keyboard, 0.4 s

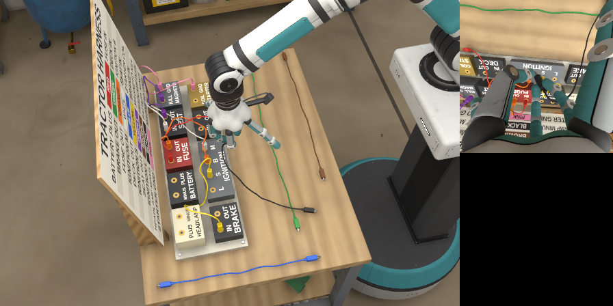R -42 1002 706, 3 100 3, -62 4 -78, 20, tips 0 -18 147, 113 -37 129, 12 14 147, -11 14 147, -112 -36 129. Base. Camera 1171, -4 84 55, 100 5 0

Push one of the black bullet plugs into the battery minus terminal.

> a59 r16 s51 k7 e12 j7 x15 middle -1 0 0 ring 1 0 -1
